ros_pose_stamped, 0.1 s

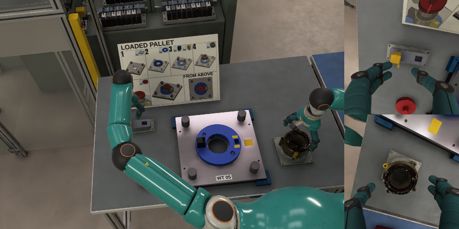R 397 -137 126, 3 2 -100, 90 42 4, 114, tips 0 -66 146, 12 65 147, -12 65 146. L 572 506 104, -1 5 -100, 12 -99 -5, 41, tips 0 29 146, 12 -28 147, -12 -28 147. Base. Camera -207 332 1233, 56 0 -83, -9 -99 -6
right_pose: {position: {x: 0.3966, y: -0.1366, z: 0.1257}, orientation: {x: 0.536, y: 0.844, z: 0.018, w: 0.006}}
right_gripper: {position: 0.1137}
right_thumb: {thumb_x: 0.0000, thumb_y: -0.0658, thumb_z: 0.1455}
right_index: {index_x: 0.0115, index_y: 0.0650, index_z: 0.1465}
right_middle: {middle_x: -0.0115, middle_y: 0.0651, middle_z: 0.1464}
left_pose: {position: {x: 0.5724, y: 0.5063, z: 0.1044}, orientation: {x: -0.998, y: -0.063, z: 0.003, w: 0.023}}
left_gripper: {position: 0.0406}
left_thumb: {thumb_x: 0.0000, thumb_y: 0.0295, thumb_z: 0.1456}
left_index: {index_x: 0.0115, index_y: -0.0282, index_z: 0.1468}
left_middle: {middle_x: -0.0115, middle_y: -0.0283, middle_z: 0.1469}
base: {forward: 0.0000, left: 0.0000, turn_left: 0.000}

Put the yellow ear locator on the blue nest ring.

right_pose: {position: {x: 0.3965, y: -0.1368, z: 0.1257}, orientation: {x: 0.536, y: 0.844, z: 0.018, w: 0.006}}
right_thumb: {thumb_x: 0.0000, thumb_y: -0.0661, thumb_z: 0.1447}
right_index: {index_x: 0.0115, index_y: 0.0653, index_z: 0.1463}
right_middle: {middle_x: -0.0115, middle_y: 0.0647, middle_z: 0.1462}
left_pose: {position: {x: 0.5805, y: 0.5219, z: 0.1018}, orientation: {x: -1.000, y: -0.017, z: 0.000, w: 0.024}}
left_gripper: {position: 0.0410}
left_thumb: {thumb_x: 0.0000, thumb_y: 0.0297, thumb_z: 0.1460}
left_index: {index_x: 0.0115, index_y: -0.0285, index_z: 0.1467}
left_middle: {middle_x: -0.0115, middle_y: -0.0283, middle_z: 0.1468}
